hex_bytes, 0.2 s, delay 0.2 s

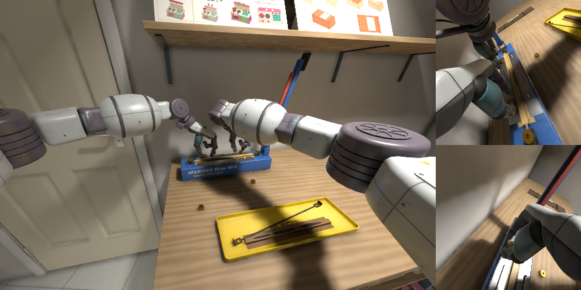R 114 351 682, -2 98 17, 95 -4 30, 11, tips 22 36 153, 23 81 155, 9 54 92. L -53 353 627, 2 100 0, -95 2 -30, 17, tips 20 -30 154, 23 -81 155, 9 -54 89. Base. Head 14 26. Camera 451, 0 44 90, 100 0 0

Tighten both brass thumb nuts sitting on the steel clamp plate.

7847E87F9800800800E7D80080080080080080080080080076E7DD7F0800800800EF78077D5802800800800800800800800800800800800
